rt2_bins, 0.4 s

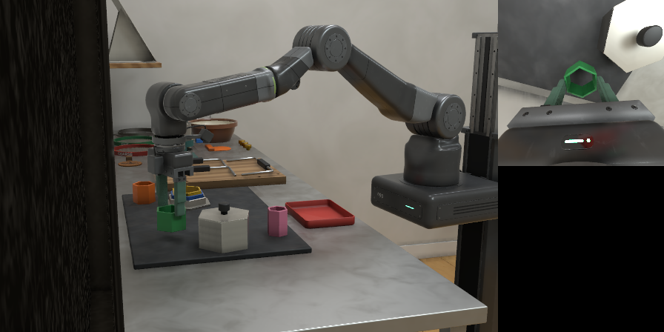R 806 72 85, 0 0 -100, -26 97 0, 59. Camera 1124 1252 429, -38 -90 -21, -92 39 0

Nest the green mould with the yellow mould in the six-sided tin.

0 99 63 140 128 129 132 129
